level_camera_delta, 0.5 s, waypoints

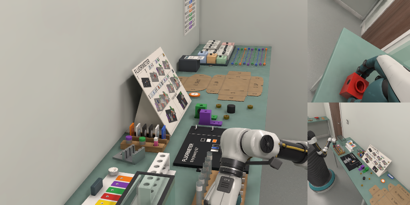R 166 656 874, 0 100 0, -48 0 -87, 41, tips 15 18 124, 24 74 125, 6 74 125, -10 40 66, -22 39 59. Base. Camera 670, -1 34 94, 100 3 0

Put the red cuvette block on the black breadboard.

R500493500500500500482t502530493i499484497m499486496r500500495l501500496 B500500500
